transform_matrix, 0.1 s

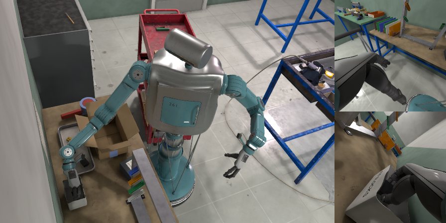R 534 -475 55, 33 0 -95, 80 53 28, 38, tips 15 19 124, 21 72 125, 4 72 125. L 300 290 169, -17 -57 -81, -98 -1 21, 96, tips 15 12 123, 21 -106 124, 4 -106 125. Base. Camera 1226 -86 1526, -68 1 -73, -10 99 11
right matrix: -0.501 0.802 0.326 0.534 0.849 0.529 0.005 -0.475 -0.169 0.279 -0.945 0.055; gripper: 0.038; thumb: 0.015 0.019 0.124; index: 0.021 0.072 0.125; middle: 0.004 0.072 0.125
left matrix: 0.125 -0.977 -0.174 0.300 -0.825 -0.005 -0.565 0.290 0.551 0.214 -0.806 0.169; gripper: 0.096; thumb: 0.015 0.012 0.123; index: 0.021 -0.106 0.124; middle: 0.004 -0.106 0.125
base: 0.000 0.000 0.000

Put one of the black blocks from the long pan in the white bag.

right matrix: -0.500 0.803 0.325 0.538 0.849 0.529 0.001 -0.475 -0.171 0.277 -0.946 0.038; gripper: 0.023; thumb: 0.016 0.035 0.121; index: 0.020 0.061 0.123; middle: 0.004 0.068 0.124
left matrix: 0.125 -0.977 -0.174 0.300 -0.825 -0.005 -0.566 0.290 0.552 0.214 -0.806 0.169
